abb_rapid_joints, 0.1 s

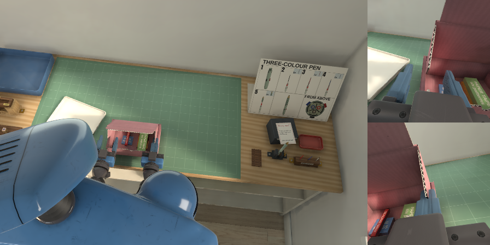R joints -26 -20 95 -108 -28 112, 490 -122 100, 100 0 -10, 0 -100 0, 2. L joints -36 -20 96 -96 -35 100, 473 87 101, 99 -1 -13, -2 -100 -5, 58. Torso joints 732. Base. Camera -94 -227 1381, 48 -1 -88, 9 -99 6
T_ROB_R: MoveAbsJ [-26.4,-19.9,94.8,-107.7,-27.6,112.5], vmax, fine, tool0;
T_ROB_R: g_MoveTo 2.3;
T_ROB_L: MoveAbsJ [-36.3,-19.9,96.5,-96.0,-35.4,99.8], vmax, fine, tool0;
T_ROB_L: g_MoveTo 57.9;
Set_torso [732.0];
Set_base [0.0,0.0,0.0];

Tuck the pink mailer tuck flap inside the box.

T_ROB_R: MoveAbsJ [-26.5,-19.8,94.6,-108.3,-27.9,113.1], vmax, fine, tool0;
T_ROB_R: g_MoveTo 0.0;
T_ROB_L: MoveAbsJ [-37.6,-24.6,104.6,-82.3,-37.4,80.2], vmax, fine, tool0;
Set_base [0.0,-0.1,0.0];
